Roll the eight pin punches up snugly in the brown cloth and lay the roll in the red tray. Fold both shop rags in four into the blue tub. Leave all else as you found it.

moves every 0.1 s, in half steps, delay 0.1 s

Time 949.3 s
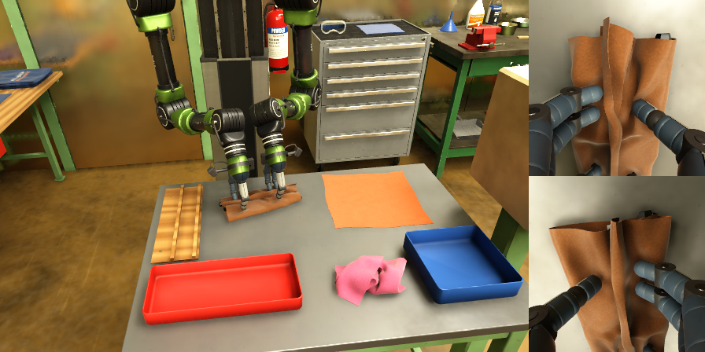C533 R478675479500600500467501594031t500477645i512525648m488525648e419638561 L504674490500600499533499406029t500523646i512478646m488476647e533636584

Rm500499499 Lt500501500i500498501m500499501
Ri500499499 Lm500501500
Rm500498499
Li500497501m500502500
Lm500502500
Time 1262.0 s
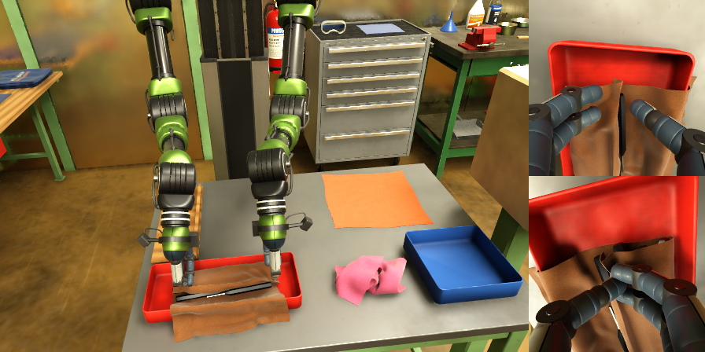C533 R451671398500600491501509600000t500500641i512503644m488503644e430614505 L502667403500600500508500400025t500521645i512479646m488478646e515618506

L506520505502500500500t500497499i500504499m500504499
L505522506504500500500t500505502i500499501m500499501
L504518504i500499501m500499501
hold
L502504502
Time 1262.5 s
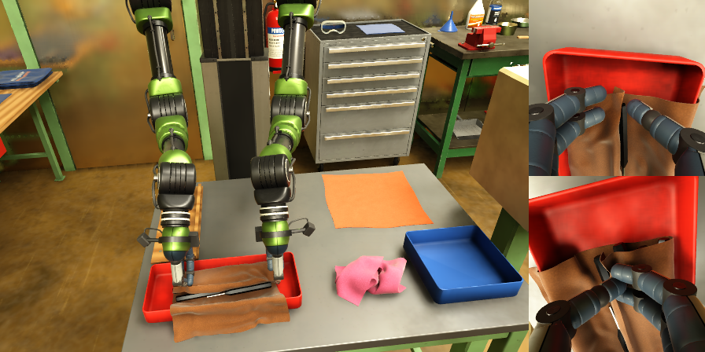C533 R451671398500600491501509600000t500500641i512503644m488503644e430614505 L503671403500600502508502400021t500519645i512481646m488481646e515618506

hold
hold
L500500502
L500502502
L500506502
L500508502t500499500
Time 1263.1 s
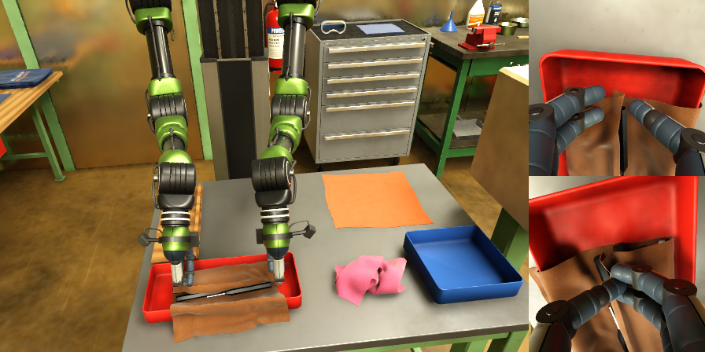C533 R451671398500600491501509600000t500500641i512503644m488503644e430614505 L503672403500600502508502400022t500520646i512481647m488481646e515618506

L498512502i500501500m500501500
L498512502498500500500
L498514500
L500512500
L500510502
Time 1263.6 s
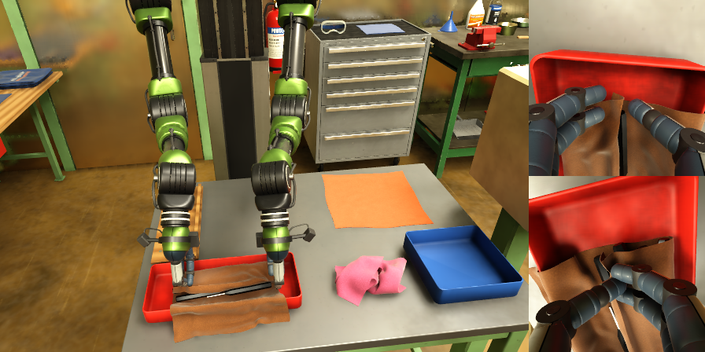C533 R451671398500600491501509600000t500500641i512503644m488503644e430614505 L503674403500600502508502400021t500519646i512482647m488481646e515618506

L500506502
Lt500493497i500505498m500505498
Lt500485494i500511496m500511496
L498498504t500479491i500516494m500516494
L499498506t500483492i500514495m500514495
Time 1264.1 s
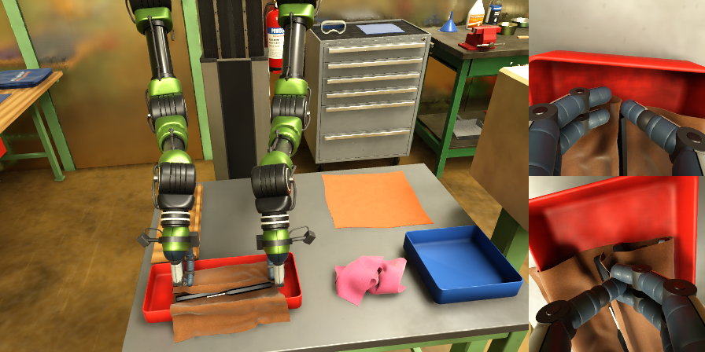C533 R451671398500600491501509600000t500500641i512503644m488503644e430614505 L503676403500600502508502400003t500509642i512489644m488489644e515618506

L499498508t500489495i500510497m500510497
L499498508i500507498m500510497
L499498508t500491496i500507498m500510497
L499498508t500490496i500507497m500511496
Li500507497
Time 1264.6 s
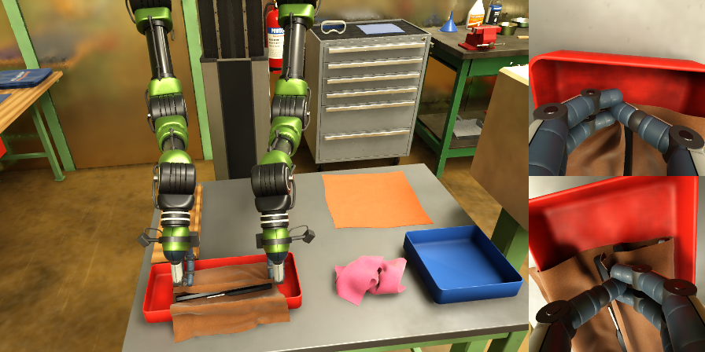C533 R451671398500600491501509600000t500500641i512503644m488503644e430614505 L503676404500600502508502400000t500503640i512496642m488493644e515618507

Lt500489495i500508497m500512495
hold
Lt500489494i500509496
Lm500513494
Lt500488494
hold
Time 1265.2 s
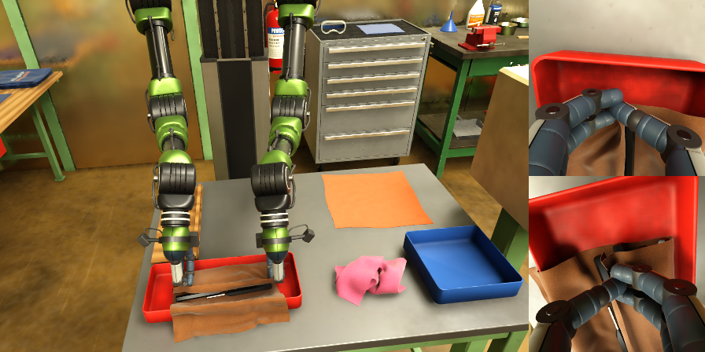C533 R451671398500600491501509600000t500500641i512503644m488503644e430614505 L503676404500600502508502400000t500502640i512497643m488492644e515619507

hold
Li500509496m500514494
hold
hold
hold
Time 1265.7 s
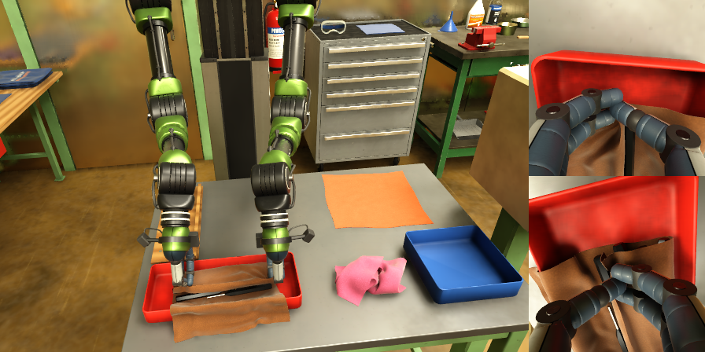C533 R451671398500600491501509600000t500500641i512503644m488503644e430614505 L503676404500600502508502400000t500502641i512497643m488492645e515619507

Li500510496m500514494
hold
Lt500488493i500510495
Lt500487493m500515493
hold
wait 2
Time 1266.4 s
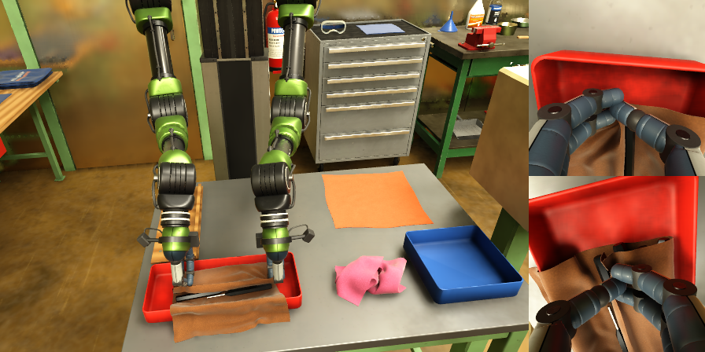C533 R451671398500600491501509600000t500500641i512503644m488503644e430614505 L503676404500600502508502400000t500502641i512498644m488493645e515619507

hold
hold
hold
hold
hold
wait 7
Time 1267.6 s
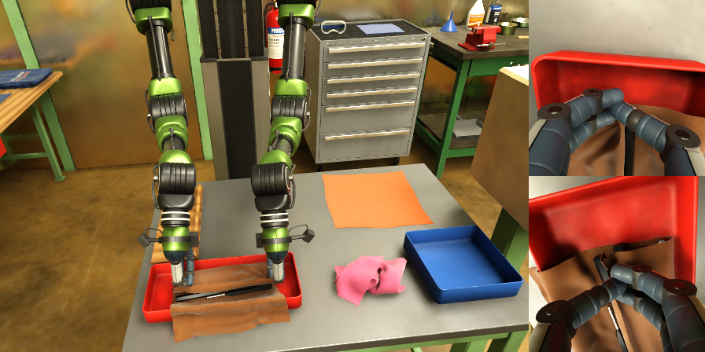C533 R451671398500600491501509600000t500500641i512503644m488503644e430614505 L503676404500600502508502400000t500502641i512498644m488493645e515619507

hold
hold
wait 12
L500496502
L500492502
L500488502
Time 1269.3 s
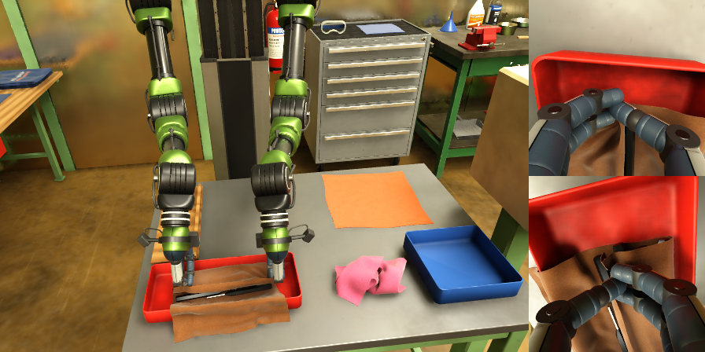C533 R451671398500600491501509600000t500500641i512503644m488503644e430614505 L503676404500600502508502400000t500502641i512498644m488493645e515619507

L500482502
L500480504
L500478502
L500482502
L500486502
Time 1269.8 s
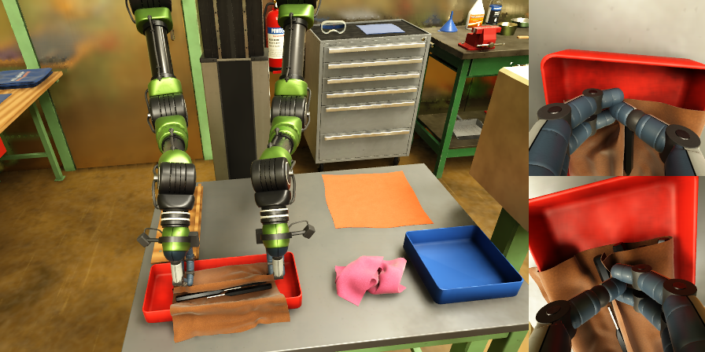C533 R451671398500600491501509600000t500500641i512503644m488503644e430614505 L503672405500600502508502400000t500502641i512498644m488493645e515619507

hold
hold
hold
hold
hold
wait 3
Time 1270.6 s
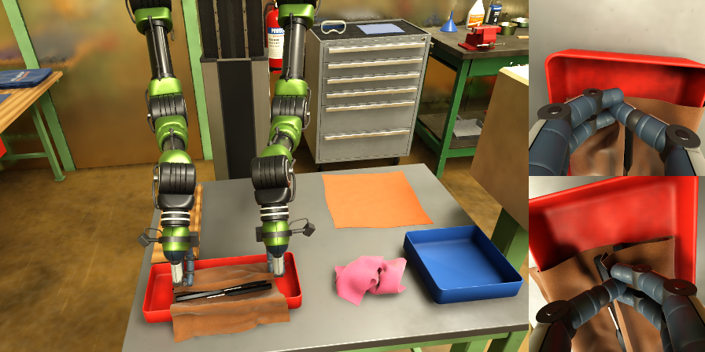C533 R451671398500600491501509600000t500500641i512503644m488503644e430614505 L503671404500600502508502400000t500502641i512498644m488493645e515619507

hold
hold
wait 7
Li500510495
hold
hold
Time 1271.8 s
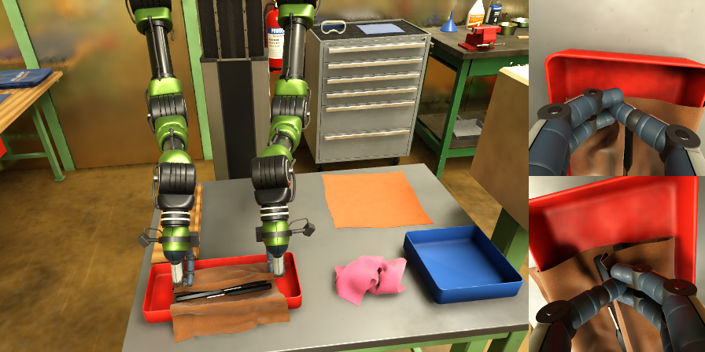C533 R451671398500600491501509600000t500500641i512503644m488503644e430614505 L503671404500600502508502400000t500502641i512498644m488493645e515619507

hold
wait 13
R500496500494500499500 L500496500494500499500
R500496498488500499500 L500494498488500499500
R500494496484500497500 L499492494484500499500
R501494494482500498500 L499492492484500497500
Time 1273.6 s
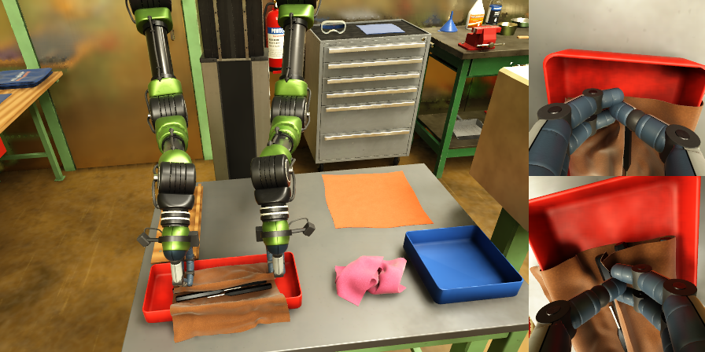C533 R451671398500599489501511599000t500500641i512503644m488503644e429615506 L503671404501600499508499400000t500502641i512498644m488493645e515620508

R501494490482500498500 L501494490484500497500
R501496490482500498500 L501496490484500497500
R501498488482500498500 L501498488482500498500
R501498488480500498500 L501498486482500498500
R501500486480500498500 L501498486482500498500
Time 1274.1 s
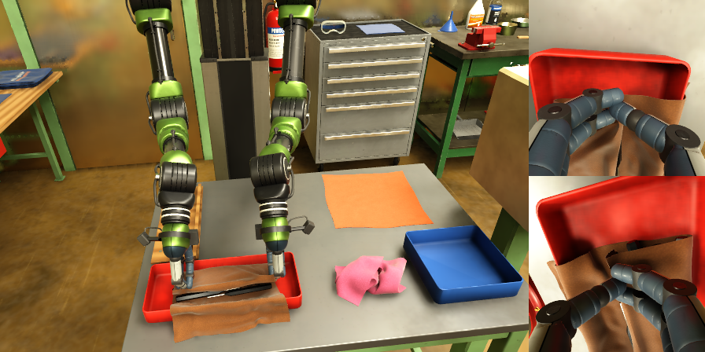C533 R451670395502597477501523597000t500500641i512503644m488503644e429618510 L503670401502599488508488401000t500502641i512498644m488493645e515622511

R501500486480500498500 L501498486482500498500
R501498486480500498500 L501498486482500498500
R501498488480500498500 L501500486482500498500
R501500490482500498500 L501500488482500498500
R501500492482500498500 L501500490482500498500
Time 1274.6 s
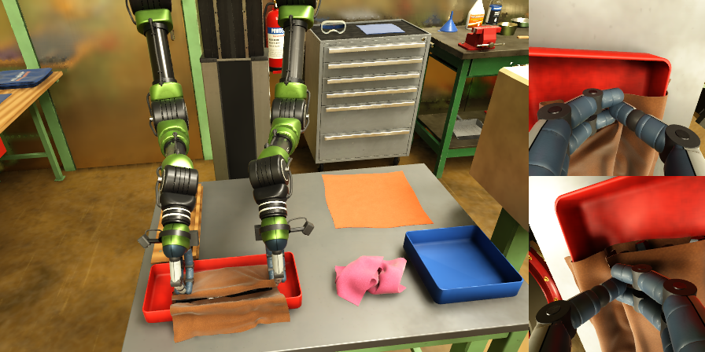C533 R451670392503593464501536593000t500500641i512503644m488503644e428620513 L503670398503597476508476403000t500502641i512498644m488493645e515624514

R499500494482500498500 L501498494482500498500
R500498498482500498500 L502498496484500497500
R500498500486500497500 L502498500488500499500
L500498500
hold
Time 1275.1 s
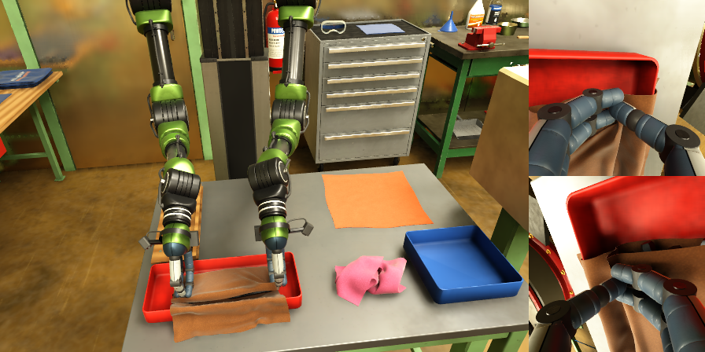C533 R452670390505588453502547588000t500500641i512503644m488503644e427623516 L504670396505594465507465407000t500502641i512498644m488493645e516626517

hold
hold
hold
hold
hold
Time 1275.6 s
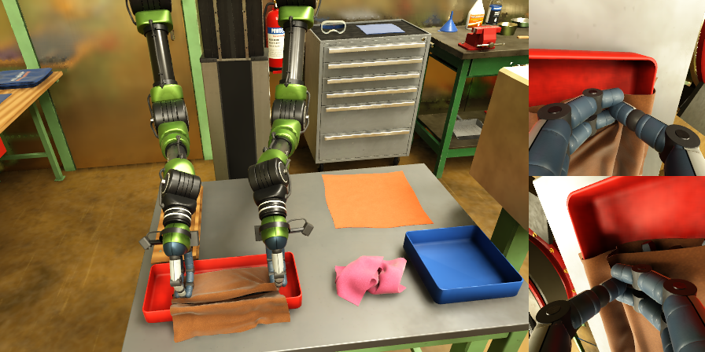C533 R452670390505587452502548587000t500500641i512503644m488503644e427623516 L504670396505593464507464407000t500502641i512498644m488493645e516626518

hold
hold
R500500502498500500500 L500500502498500498500
R500504500494500501500 L500504502496500498500
R500508500492500499500 L500506500494500499500
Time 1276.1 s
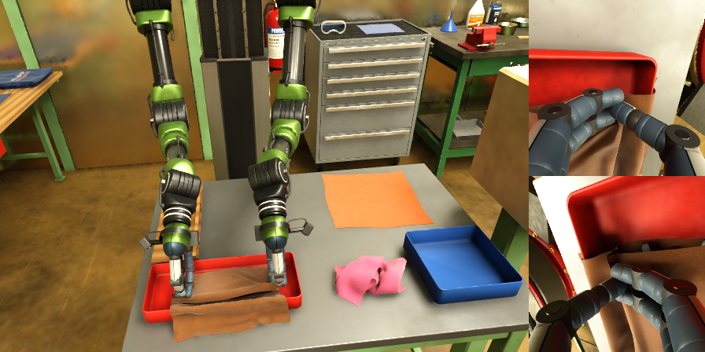C533 R452670390505587451502549587000t500500641i512503644m488503644e427623516 L504670396505593464507464407000t500502641i512498644m488493645e516626518

R500512500490500499500 L500510500492500499500
R500512498492500499500 L500510498492500499500
R500510498490500499500 L500510498492500499500
R500506498492500499500 L502506496492500499500
R500504498490500499500 L502502496492500499500
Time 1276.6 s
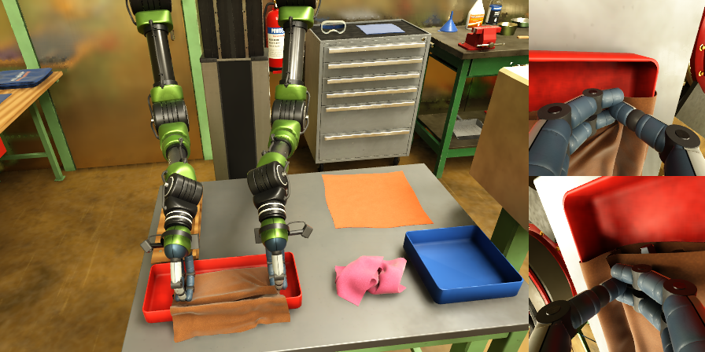C533 R452673389506584447503553585000t500500641i512503644m488503644e427624517 L504672395506591460507459409000t500502641i512498644m488493645e516627519

R500500496490500499500 L502500496490500499500
R499500494490500499500 L501500494490500499500
R499500494492500499500 L499500494
R502500496492500499500 L499500492492500499500
R500498496492500499500 L499500494492500499500
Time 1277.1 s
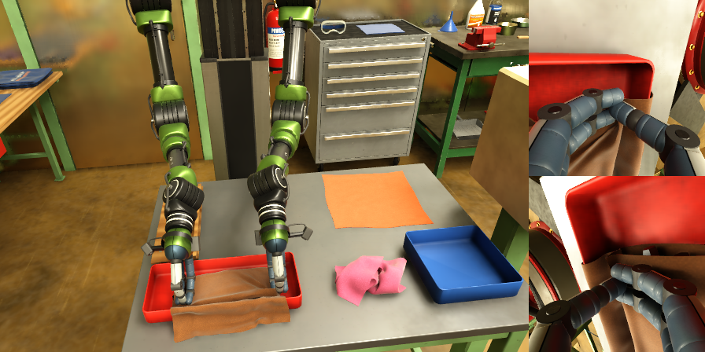C533 R452673388506581441503559581000t500500641i512503644m488503644e427624518 L504673394507589454506454411000t500501641i512498644m488493645e516627520

R502498498490500499500 L500500496492500499500
hold
L500498500496500500500
Rm500487494
hold
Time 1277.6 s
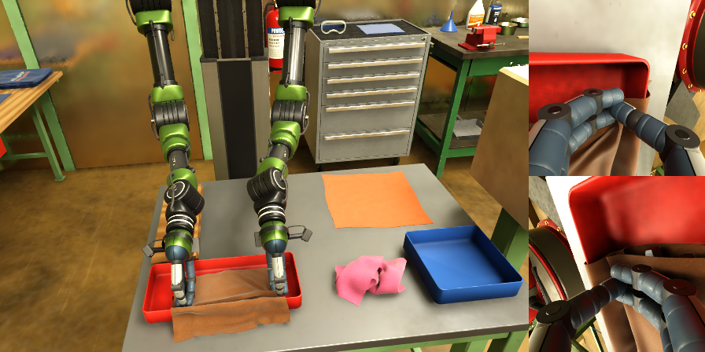C533 R452673387507578437504563578000t500500641i512503644m488503644e427624518 L504673392507587451506450414000t500501641i512498644m488493645e516627520

hold
hold
Ri500488494
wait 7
R499496508 L501496508
R499496512t500509495i500491495m500491495 L501496512t500491495i500507496m500512494
Rt500498501i500500499m500500499 L499496512t500501500i500498500m500503498
